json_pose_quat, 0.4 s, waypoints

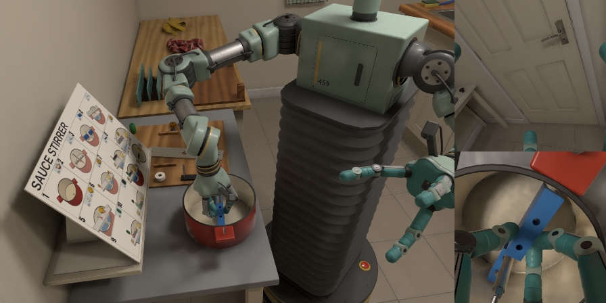R 501 -105 92, -5 8 -100, 73 -68 -9, 13, tips 0 -22 146, 6 9 142, -6 9 142. L 518 287 394, 94 -34 -7, -33 -94 7, 142, tips 0 82 147, 71 -41 147, -71 -41 147. Base. Camera 926 350 788, -57 -54 -62, -67 74 -3
{"right": {"position": [0.501, -0.105, 0.092], "rotation": [0.048, -0.917, -0.396, 0.005], "gripper": 0.013, "thumb": [0.000, -0.022, 0.146], "index": [0.006, 0.009, 0.142], "middle": [-0.006, 0.009, 0.142]}, "left": {"position": [0.518, 0.287, 0.394], "rotation": [0.142, 0.725, -0.099, 0.666], "gripper": 0.142, "thumb": [0.000, 0.082, 0.147], "index": [0.071, -0.041, 0.147], "middle": [-0.071, -0.041, 0.147]}, "base": [0.000, 0.000, 0.000]}

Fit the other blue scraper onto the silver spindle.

{"right": {"position": [0.501, -0.105, 0.078], "rotation": [0.050, -0.914, -0.401, 0.004], "gripper": 0.000, "thumb": [0.000, -0.004, 0.138], "index": [-0.003, -0.003, 0.134], "middle": [0.003, -0.002, 0.135]}}
